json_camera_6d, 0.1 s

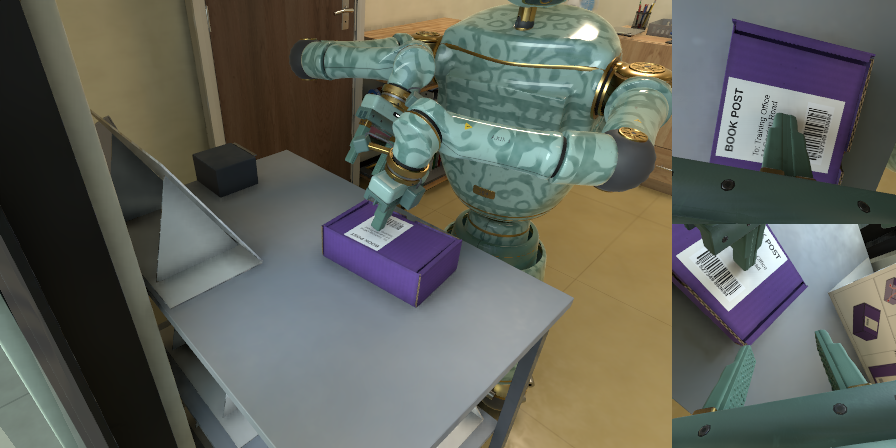R 57 -117 866, -44 89 10, -77 -31 -55, 60. L 80 -3 817, -25 68 69, 67 -39 63, 0. Base. Camera 534, 0 -83 -55
{"right": {"position": [0.057, -0.117, 0.866], "rotation": [0.460, 0.323, -0.827, -0.772, -0.315, -0.552], "gripper": 0.060}, "left": {"position": [0.080, -0.003, 0.817], "rotation": [-0.699, -0.622, 0.354, 0.669, -0.393, 0.630], "gripper": 0.000}, "base": [0.000, 0.000, 0.000]}

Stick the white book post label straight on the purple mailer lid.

{"right": {"position": [0.031, -0.131, 0.865], "rotation": [0.291, 0.320, -0.901, -0.886, -0.265, -0.380], "gripper": 0.065}, "left": {"position": [0.080, -0.008, 0.813], "rotation": [-0.700, -0.620, 0.355, 0.670, -0.397, 0.627], "gripper": 0.000}, "base": [0.000, 0.000, 0.000]}
